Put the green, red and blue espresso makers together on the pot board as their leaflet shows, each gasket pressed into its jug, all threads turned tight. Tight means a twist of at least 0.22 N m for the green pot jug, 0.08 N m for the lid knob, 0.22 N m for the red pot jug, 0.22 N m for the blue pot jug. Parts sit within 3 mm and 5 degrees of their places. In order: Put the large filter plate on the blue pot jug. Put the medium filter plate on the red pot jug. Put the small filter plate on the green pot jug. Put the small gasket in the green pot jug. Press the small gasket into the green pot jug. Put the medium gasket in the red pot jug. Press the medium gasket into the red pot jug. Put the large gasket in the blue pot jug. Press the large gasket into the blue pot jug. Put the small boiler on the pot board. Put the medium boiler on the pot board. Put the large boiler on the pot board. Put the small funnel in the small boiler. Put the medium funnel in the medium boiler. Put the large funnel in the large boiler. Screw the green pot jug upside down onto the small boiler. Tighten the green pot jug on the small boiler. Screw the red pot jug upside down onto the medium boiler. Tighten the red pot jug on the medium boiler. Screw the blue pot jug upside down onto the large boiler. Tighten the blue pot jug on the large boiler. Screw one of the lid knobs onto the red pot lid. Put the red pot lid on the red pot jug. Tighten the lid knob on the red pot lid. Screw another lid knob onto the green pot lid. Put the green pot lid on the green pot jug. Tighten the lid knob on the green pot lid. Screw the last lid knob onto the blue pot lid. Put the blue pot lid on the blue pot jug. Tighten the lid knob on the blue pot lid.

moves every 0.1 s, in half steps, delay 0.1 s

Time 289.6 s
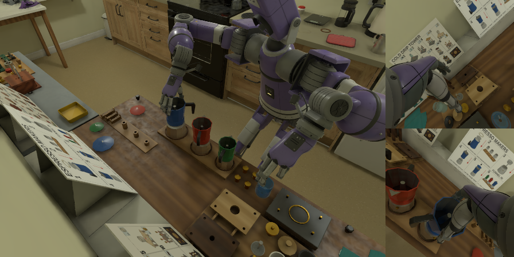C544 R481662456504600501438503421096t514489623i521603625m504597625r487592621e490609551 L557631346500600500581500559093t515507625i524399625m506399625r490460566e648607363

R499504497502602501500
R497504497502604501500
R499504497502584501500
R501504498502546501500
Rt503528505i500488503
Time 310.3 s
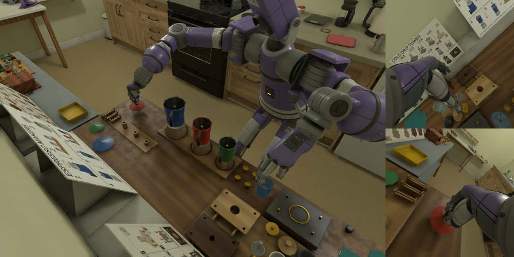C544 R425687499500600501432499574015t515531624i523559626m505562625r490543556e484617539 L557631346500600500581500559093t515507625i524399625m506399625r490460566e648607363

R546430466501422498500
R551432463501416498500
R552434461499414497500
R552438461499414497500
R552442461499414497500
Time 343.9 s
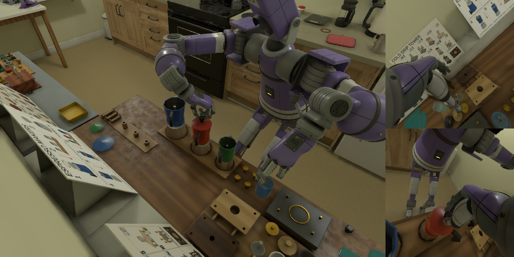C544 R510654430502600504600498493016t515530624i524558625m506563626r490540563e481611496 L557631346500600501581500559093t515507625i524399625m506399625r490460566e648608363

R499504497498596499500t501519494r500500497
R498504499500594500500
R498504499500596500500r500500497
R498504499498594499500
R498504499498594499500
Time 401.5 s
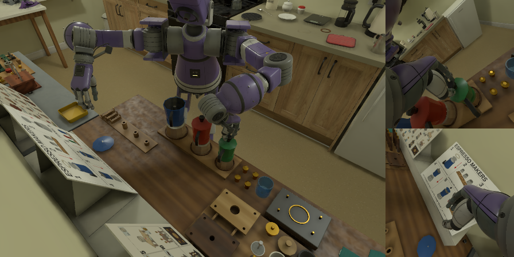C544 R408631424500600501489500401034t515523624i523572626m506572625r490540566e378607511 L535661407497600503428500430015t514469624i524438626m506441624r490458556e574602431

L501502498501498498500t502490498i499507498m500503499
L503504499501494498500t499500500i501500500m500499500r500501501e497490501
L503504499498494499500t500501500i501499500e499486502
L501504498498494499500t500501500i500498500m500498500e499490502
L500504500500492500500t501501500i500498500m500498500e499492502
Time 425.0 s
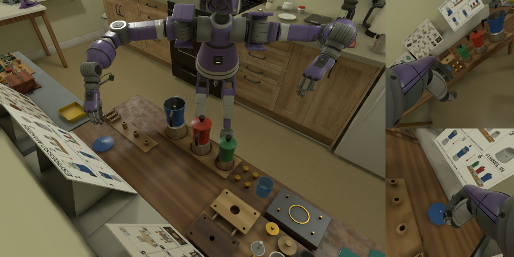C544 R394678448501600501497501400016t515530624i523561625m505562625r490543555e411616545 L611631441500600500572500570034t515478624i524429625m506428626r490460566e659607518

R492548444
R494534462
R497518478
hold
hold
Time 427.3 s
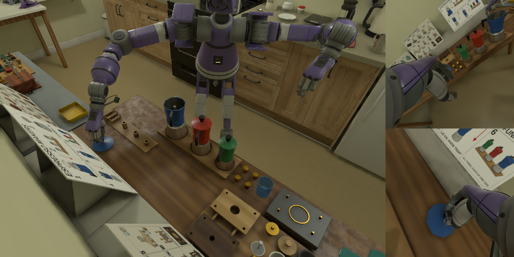C544 R394695439497600500473500404016t514530624i523560625m505562625r490543555e414622531 L611631441500600500572500570034t515478624i524429625m506428626r490460566e659607518

R499504497497604497500
R499504497497596501500
R499504497499594502500
R497506497502594501500
R496504499502594501500
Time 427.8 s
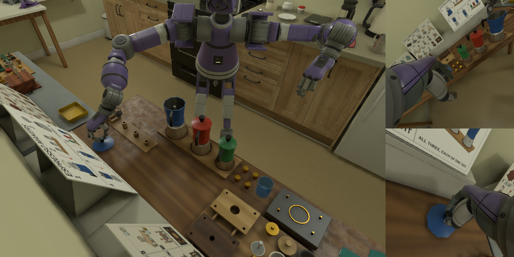C544 R394695438499600500411499454016t513530624i523560625m505562625r490543555e418625520 L611631441500600500572500570034t515478624i524429625m506428626r490460566e659607518

R500504500502586501500
R502504501502554501500t504520494i499491497
R502504501
R499504502
hold
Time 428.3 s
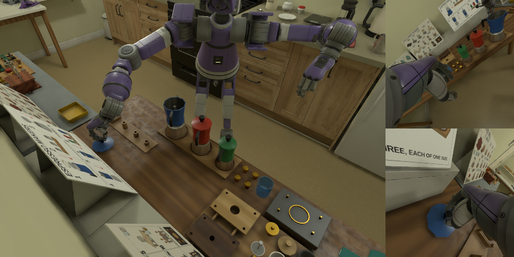C544 R393695438500600501402500521016t514530624i524559625m505562625r490543555e427629506 L611631441500600500572500570034t515478624i524429625m506428626r490460566e659607518

R500498500
R500480500
R502460501500494500500
R513442505500476500500
R529436508500456500500
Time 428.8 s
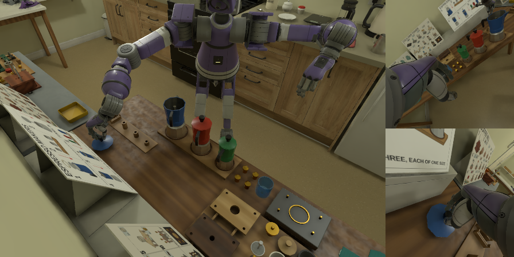C544 R394692438500600501402499520016t514530624i524560625m505562625r490543555e426627507 L611631441500600500572500570034t515478624i524429625m506428626r490460566e659607518

R542434513500436500500
R550438514501422498500
R555442513503416499500
R555448513503416499500e473470569
R553454512501416496500
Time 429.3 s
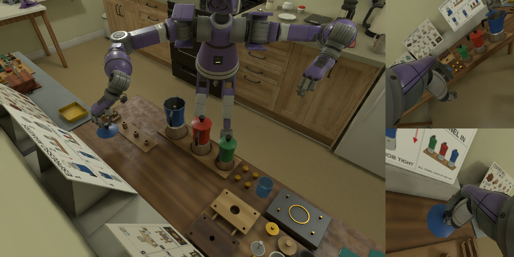C544 R405674441498600501409499458016t514530624i524560625m505562625r490543555e415619526 L611631441500600500572500570034t515478624i524429625m506428626r490460566e659607518

R555462513501416496500
R555466513501414498500
R553466512501414498500
R553466512501416496500
R555466513499416496500
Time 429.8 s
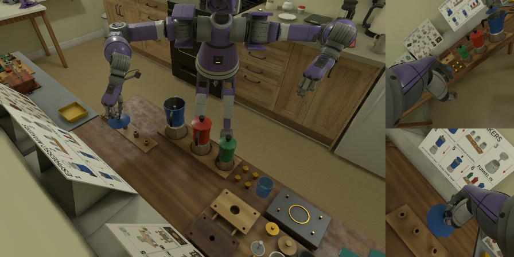C544 R419664444498600502459501409016t514530624i524560625m505562625r490543555e411614541 L611631441500600500572500570034t515478624i524429625m506428626r490460566e659607518

R553466512499414497500
R553466512501414498500
R554466511501414496500t504519494i498490497
R555466511501416496500e505494463
R555466511501416498500e508492454
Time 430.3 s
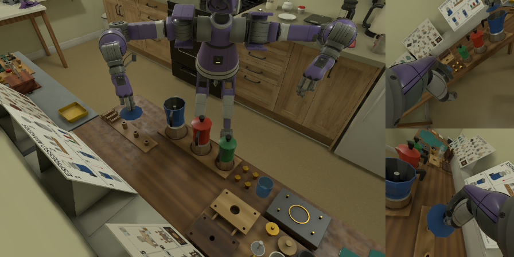C544 R435654449499600501545502411016t515530624i524560625m505562625r490543555e411613541 L611631441500600500572500570034t515478624i524429625m506428626r490460566e659607518

R554466511501416498500
R555466511501414498500
R555468511503414499500
R557470512503412499500
R557474512503414499500e532492427
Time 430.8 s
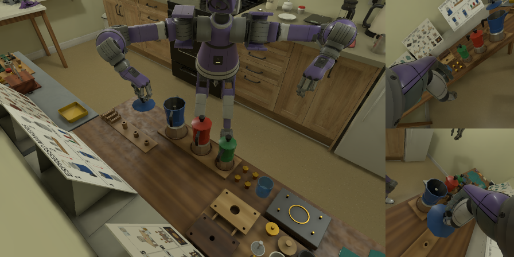C544 R450645452499600500595501470016t516530624i523560625m505561625r490543555e415612526 L611631441500600500572500570034t515478624i524429625m506428626r490460566e659607518

R557480514503414499500e536492428
R555488513503414499500t501519494e541496427
R555494511503414499500e545498427
R555492511503416499500e546484438
R557494514500416500500e545466446
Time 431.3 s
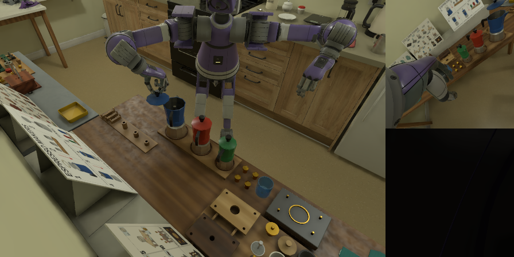C544 R465640456499600500587500549016t516530624i523560625m505561625r490543555e425611507 L611631441500600500572500570034t515478624i524429625m506428626r490460566e659607518

R555494513500418500500e547452451
R553494512502416501500e552436455
R553494512502418501500e556426463 Le499500502
R543494511500434500500e547438474
R529496508501454498500e533460486
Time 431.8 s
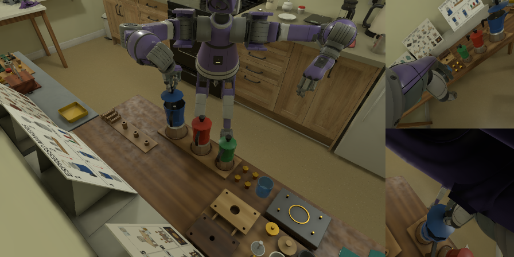C544 R480639459499600500525500597016t515530624i523560625m505561625r490543555e438597494 L611631441500600500572500570034t515478624i524429625m506428626r490460566e659607518

R515498505501476498500e520476492
R504500501500492500500e508492496
hold
hold
hold
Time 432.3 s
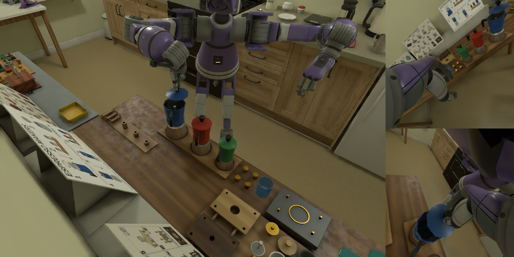C544 R484638461499600501503499600016t515530624i523560625m505561625r490543555e443591492 L611631441500600500572500570034t515478624i524429625m506428626r490460566e659607518

R489518483501502503500
R480534472502500505500e515506486
R484538479503500503500e514498490
R496532492e510490497
R500522500
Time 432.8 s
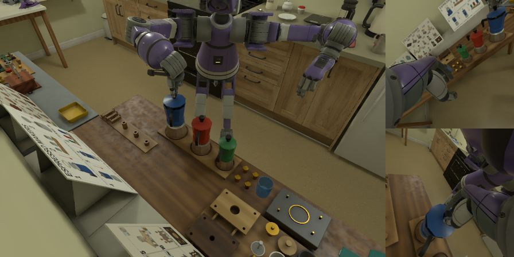C544 R481644457497600502504498600016t515530624i523560625m505561625r490543555e445592490 L611631441500600500572500570034t515478624i524429625m506428626r490460566e659607518

R499514502t500519494i498489496m501492496
hold
R500502500
hold
hold
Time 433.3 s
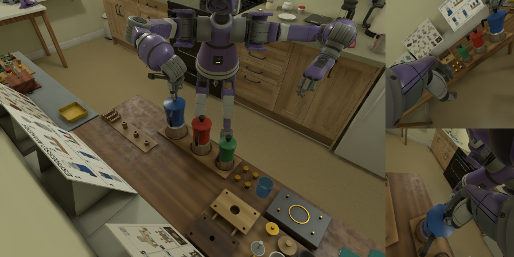C544 R480648457497600502504498600016t514530624i523560625m507562625r490543555e445592490 L611631441500600500572500570034t515478624i524429625m506428626r490460566e659607518

hold
R500500500t504519494
R500502500500506500500
R500502500500520500500
R500502500500554500500
R500504500500586500500
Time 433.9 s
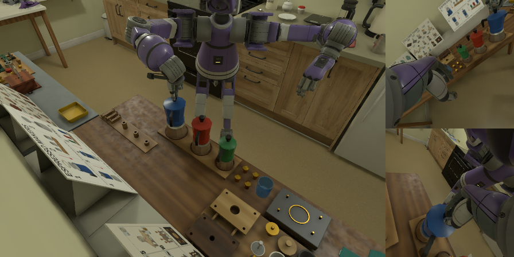C544 R481648457497600502511498599016t514530624i523560625m507562625r490543555e445592490 L611631441500600500572500570034t515478624i524429625m506428626r490460566e659607518

R500504500500600500500
R500502500498602499500
R498502499498602499500
R498502499499604497500
R498502499499604497500
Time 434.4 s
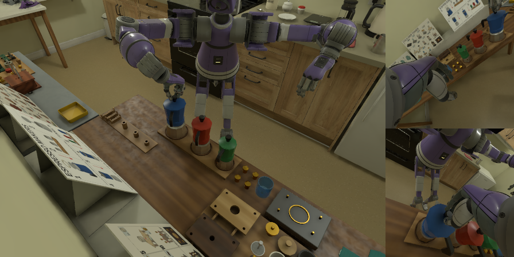C544 R481649457499600503584499554016t514530624i523560625m507562624r490543555e430596503 L611631441500600500572500570034t515478624i524429625m506428626r490460566e659607518

R498502499500604500500
R498502499500602500500
R498502499498602499500
R498504499498604499500
R500504500498602499500
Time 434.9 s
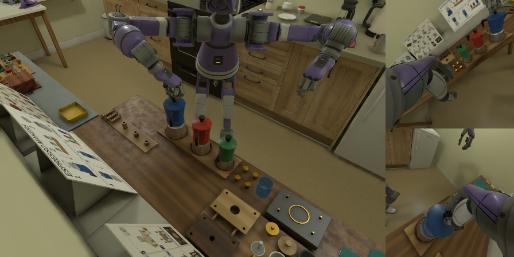C544 R481649456501600503592500460016t514530624i523560625m507562624r490543555e417598524 L611631441500600500572500570034t515478624i524429625m506428626r490460566e659607518

R500504500498604499500t504519494
R499504502498602499500
R499502502498604499500
R500502500499604502500
R501504498499604502500
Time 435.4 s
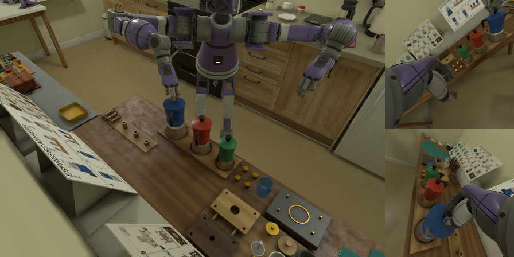C544 R481649457503600500529499404016t514530624i523560625m507562624r490543555e416595529 L611631441500600500572500570034t515478624i524429625m506428626r490460566e659607518

R501504498497602501500
R500502500499604502500
R500502500499602502500
R501504498499602502500
R501502498501602503500
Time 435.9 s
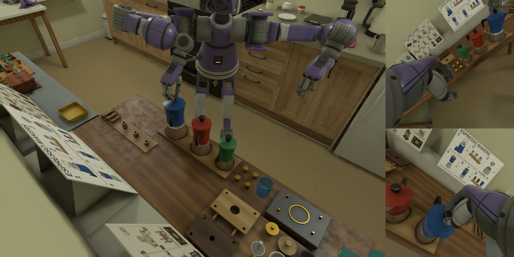C544 R480649456502600497436499423016t515530624i523560625m507562624r490543555e430586507 L611631441500600500572500570034t515478624i524429625m506428626r490460566e659607518

R500502500501604503500t505520494m499491497
R502504501501602503500
R502504501501602503500
R506502502502590501500
R502502501502554501500
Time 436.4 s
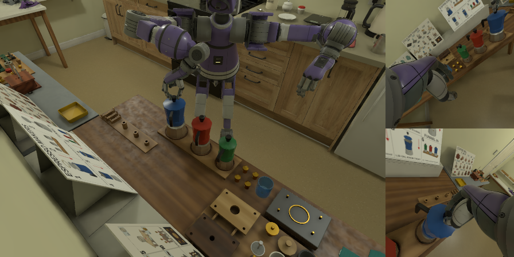C544 R480649456498600497402498519016t516530624i523560625m506561625r490543555e446587491 L611631441500600500572500570034t515478624i524429625m506428626r490460566e659607518

hold
hold
R498502499500500500500
R498502499
Rt502519494m499492497
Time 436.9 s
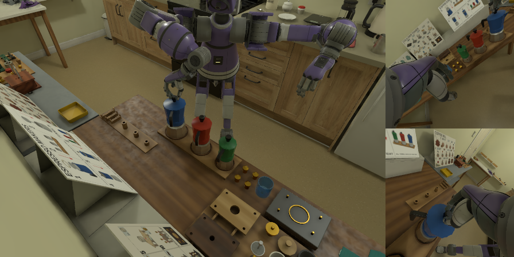C544 R481649457497600498409498542016t517530624i523560625m506561625r490543555e453577492 L611631441500600500572500570034t515478624i524429625m506428626r490460566e659607518

R500500500500500500500
hold
hold
R500500500
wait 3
Rt501519494
Rt501517495i499490497m500493497
R500502500500498500500t500508498i500496499m500497499
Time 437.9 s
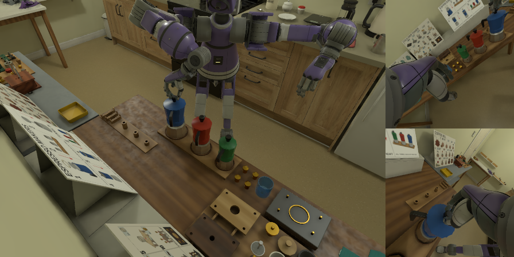C544 R481649457497600498409498542016t516530624i523560625m506561625r490543555e453576492 L611631441500600500572500570034t515478624i524429625m506428626r490460566e659607518

R498502499500494500500t501500500i500501500m500501500
R498504499500494500500t500499500
R500504500500494500500t500499500i499502500m500502500
R500502500500492500500t500498500i500502500m500502500
R500500500500488500500t500496500i500504500m500504500
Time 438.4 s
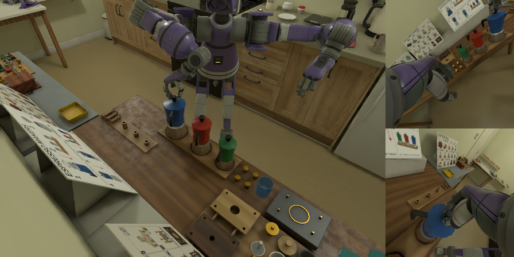C544 R480649456497600498407498538020t516527624i523562626m506563625r490543555e453576492 L611631441500600500572500570034t515478624i524429625m506428626r490460566e659607518

R500500500500460500500t499494500i500507500m500506500r500498504
R498498499500420500500t499497500i500506500r500497506e471486528
R498498499500396500500m501503500r500498508
R499498502500388500500e430514547
R500498500500388500500t500501500r500500504e408544554
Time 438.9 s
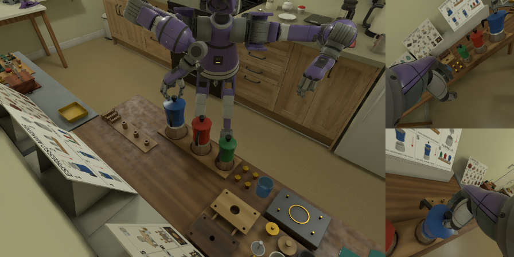C544 R480649456499600497403498474031t515523624i523569626m506569625r490541562e447575497 L611631441500600500572500570034t515478624i524429625m506428626r490460566e659607518

R501498498501392498500r500500503e401566564
R498500499501392498500
R497500501500392500500
R500500500500392500500
R500500500501396498500
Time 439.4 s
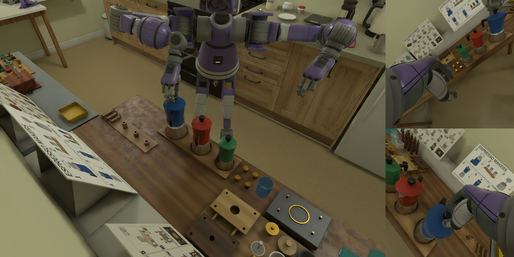C544 R480648456501600498463499407031t515524624i523570626m507569625r490541566e423589516 L611631441500600500572500570034t515478624i524429625m506428626r490460566e659607518

R498500499499404497500
R499500497499408496500
R499500497501414496500
R499500497501418498500
R501500498501418498500
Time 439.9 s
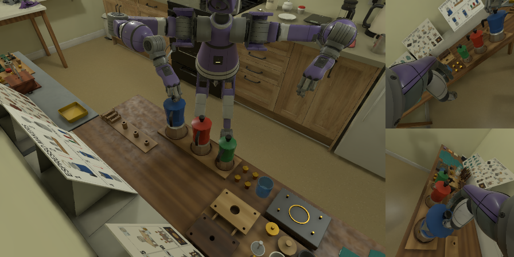C544 R481648456502600500552499414031t515524624i523570626m507569625r490541566e414600530 L611631441500600500572500570034t515478624i524429625m506428626r490460566e659607518

R500500500503412499500
R500500500503404499500
R501500498501396498500e529500430
R503502499501390498500
R502502501500390500500e553496411
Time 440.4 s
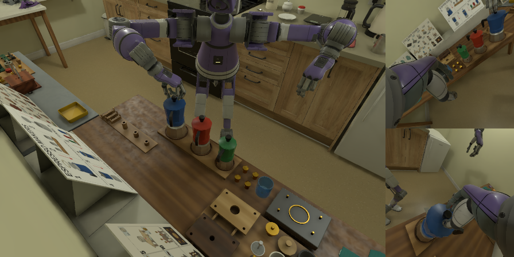C544 R480648456502600503600498495031t515524624i523570626m507569625r490541566e418601519 L611631441500600500572500570034t515478624i524429625m506428626r490460566e659607518

R500502500502390501500
R500500500501388503500e566494415
R500500500501388503500
R500498500501404503500e558496444
R500500500501444503500
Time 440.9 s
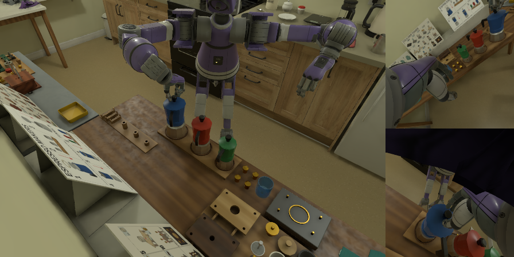C544 R481648457499600503563498578031t515524624i523570626m507569625r490541566e434601497 L611631441500600500572500570034t515478624i524429625m506428626r490460566e659608518

hold
hold
hold
Rt500504500i500496500m500497500
Rt500505500i500494500m500496500
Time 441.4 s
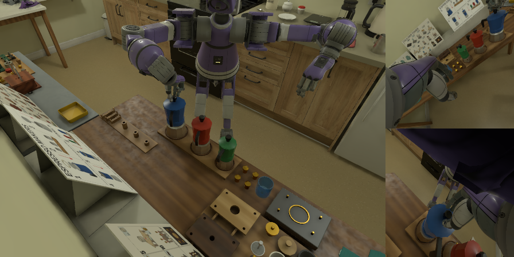C544 R480648457498600503542498591031t515524624i523570626m507569625r490541566e438601493 L611631441500600500572500570034t515478624i524429625m506428626r490460566e659607518

Rt500505500m500496500
R499500502500502500500t500505500i500494500m500496500
Rt499504500i500494500m500496500
R500500500500504500500t499500500i500494500m500496501
R501502498500520500500t500503499i500498499m500499500
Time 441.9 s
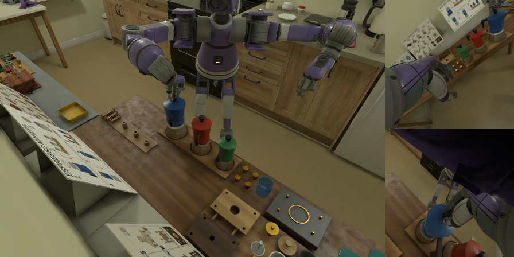C544 R480648457498600503543498590019t515529625i524562626m507564625r490541566e438601493 L611631441500600500572500570034t515478624i524429625m506428626r490460566e659607518

R500504500498556499500t501511497i499495498m500497498r500500498
R498504499498586499500t502520494i499493497m499494496r500500497
R498504499500602500500t503522493i498491497m499492496
R500502500501602498500r500500497
R500502500499602497500i498490497m500491497r500500497
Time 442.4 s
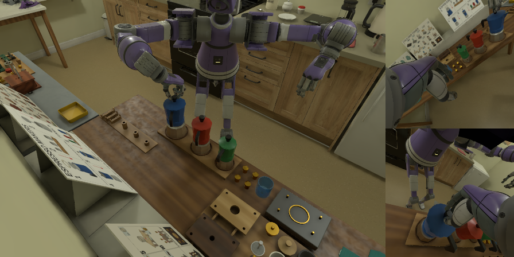C544 R480649457499600504586499552016t514531624i524561625m506563625r490541564e428603503 L611631441500600500572500570034t515478624i524429625m506428626r490460566e659607518

R498502499498602499500
R498502499498602499500r500500497
R498504499498600499500
R498504499498600499500
R498504499500600500500r500501497
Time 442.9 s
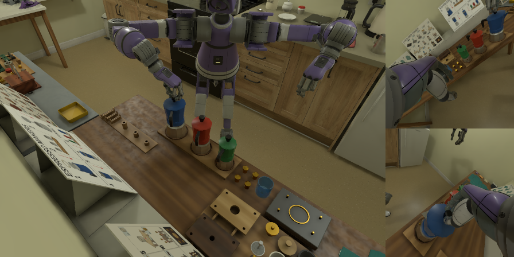C544 R481649457502600502591499458016t515531624i524561626m507563625r490541559e416605524 L611631441500600500572500570034t515478624i524429625m506428626r490460566e659607518

R500504500500604500500
R500504500498604499500
R498504499498602499500r500501499
R499506497499602502500
R499506497499604502500
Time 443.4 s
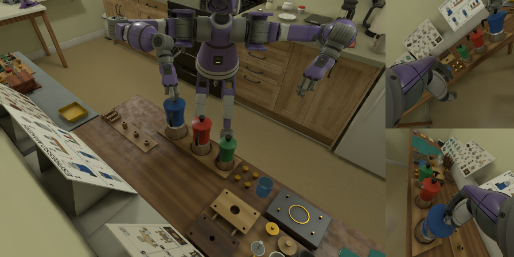C544 R481649457504600498507498400016t515531624i524561626m507563625r490542556e415603528 L611631441500600500572500570034t515478624i524429625m506428626r490460566e659607518

R498504499499602502500
R498504499501602503500
R498504499501604503500
R498504499501604503500
R498506499503604503500
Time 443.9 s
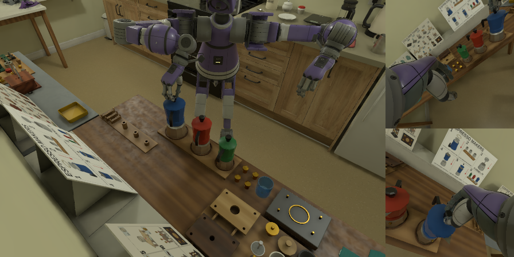C544 R481649456501600495422498437016t515531624i524560626m507563625r490543556e428598504 L611631441500600500572500570034t515478624i524429625m506428626r490460566e659607518

R497506501503604503500
R497504501503604503500
R499504502504604501500
R510500501503588499500
R499502502502550501500t504519494i498490496m499491496r500501500
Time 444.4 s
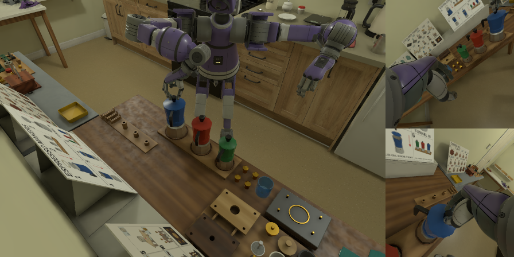C544 R481649456498600498404498528015t515532624i524561626m507563625r490543556e445589491 L611631441500600500572500570034t515478624i524429625m506428626r490460566e659607518

R493502502501520503500
hold
R498502499
Rt502513496i499493498m500494498e523468506
R500502500499496502500t500503500i500498500m500499500
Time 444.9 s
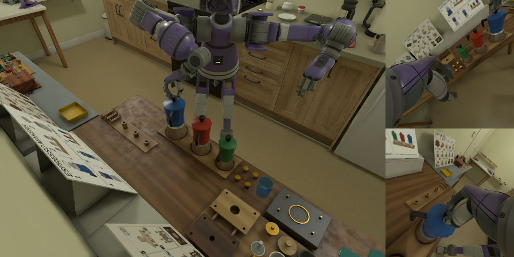C544 R480649457497600498409498542015t516531624i524560625m506563624r490543556e453577492 L611631441500600500572500570034t515478624i524429625m506428626r490460566e659607518

R500502500499494502500t500499500i500501500m500501500
R498502499502494501500t500499500i500501500m500501500
R498502499503492499500t500498500i500502500m500502500
R500500500500490500500t500498500i500503500m500503500
R500498500500476500500t500495500i500507500m500506500r500499502
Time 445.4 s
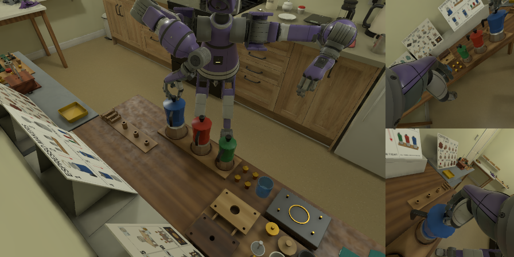C544 R480649457497600498407498537020t516528625i524563626m506565625r490543556e455573493 L611631441500600500572500570034t515478624i524429625m506428626r490460566e659607518

R500498500500438500500m500504500r500499505
R498498499500404500500t499497500r500499505e449504531
R500498500500390500500r500499505e423528538
R500498500500390500500r500499505e407548547
R501498498501390498500r500498504e400562560
